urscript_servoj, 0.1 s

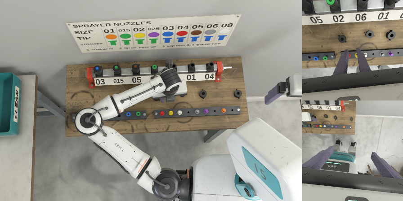R joints 152 22 -95 79 -34 116 -112, 300 -100 494, 0 0 -100, 0 -100 0, 128. L joints 99 59 -99 120 93 -87 72, 390 247 98, 0 0 -100, 20 -98 0, 26. Torso joints 385. Base. Camera 46 279 1399, 25 2 -97, 6 -100 -1
servoj([2.6466, 0.3879, -1.6628, 1.3838, -0.5915, 2.0194, -1.9539]) # right
rq_move(0) # right
servoj([1.7216, 1.0316, -1.7239, 2.0963, 1.6218, -1.5128, 1.2584]) # left
rq_move(203) # left
set_torso([0.385])
set_base([0.000, 0.000, 0.0000])

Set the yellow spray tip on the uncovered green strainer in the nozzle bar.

servoj([1.6646, 1.0362, -1.7504, 2.2032, 1.5539, -1.4653, 1.3845]) # left
set_base([0.000, 0.000, 0.0003])
